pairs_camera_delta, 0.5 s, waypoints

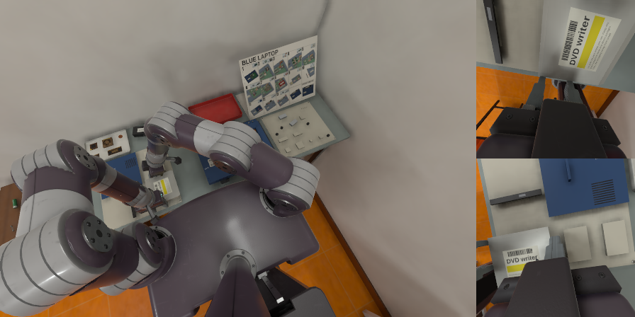R -385 74 850, -44 51 74, -39 -85 36, 0. L -327 201 793, 1 42 91, 92 -37 16, 40. Base. Camera 857, 0 -41 -91

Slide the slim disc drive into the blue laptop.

R: position x=+77 y=-31 z=+14 rotation rx=-0.7 ry=+0.2 rz=-0.6 | L: position x=+71 y=-39 z=+15 rotation rx=+0.6 ry=+0.0 rz=+0.3 grip=-1 | base forward=+0 left=+0 turn_left=+0.0
